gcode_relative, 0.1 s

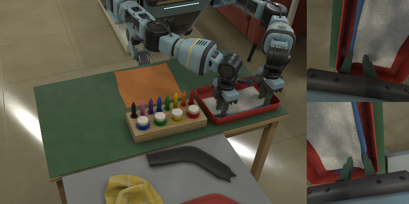R 671 -38 794, 0 -1 -100, 100 -1 0, 26. L 671 157 794, 0 -1 -100, -100 0 0, 26. Base. Camera 1516 -652 1731, -69 27 -67, 36 93 1

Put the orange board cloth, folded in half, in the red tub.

T1 G91 G1 X0.0 Y-0.1 Z4.0
T2 G91 G1 X0.0 Y0.0 Z3.5
